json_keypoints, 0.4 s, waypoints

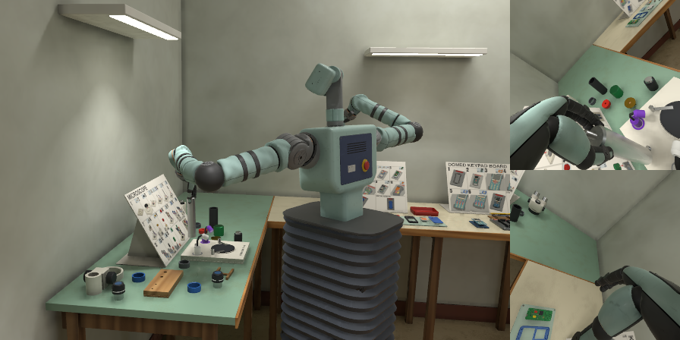R 303 -477 425, 0 0 -100, 100 6 0, 81, tips 13 -10 103, 18 89 104, 3 90 105. L 444 340 223, -2 1 -100, -61 79 2, 24, tips 12 -20 105, 20 -57 106, 5 -57 105. Base. Camera -828 1377 631, 66 -73 -17, -74 -67 2
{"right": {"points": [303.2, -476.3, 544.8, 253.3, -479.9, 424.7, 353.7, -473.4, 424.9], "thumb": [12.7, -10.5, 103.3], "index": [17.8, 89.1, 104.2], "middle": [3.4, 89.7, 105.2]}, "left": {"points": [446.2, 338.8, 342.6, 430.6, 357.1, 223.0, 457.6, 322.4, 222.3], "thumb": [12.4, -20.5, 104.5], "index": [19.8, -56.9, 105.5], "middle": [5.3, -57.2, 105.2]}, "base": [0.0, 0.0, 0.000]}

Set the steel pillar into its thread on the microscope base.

{"right": {"points": [303.1, -476.2, 544.8, 252.9, -479.8, 424.8, 353.3, -473.3, 424.8], "thumb": [12.6, -10.3, 103.3], "index": [17.8, 89.0, 104.3], "middle": [3.4, 89.6, 105.3]}, "left": {"points": [445.0, 317.5, 316.3, 435.4, 329.7, 196.4, 452.9, 305.8, 196.2], "thumb": [15.4, -47.1, 94.8], "index": [17.6, -41.1, 100.5], "middle": [4.9, -43.6, 100.0]}, "base": [0.0, 0.1, 0.000]}
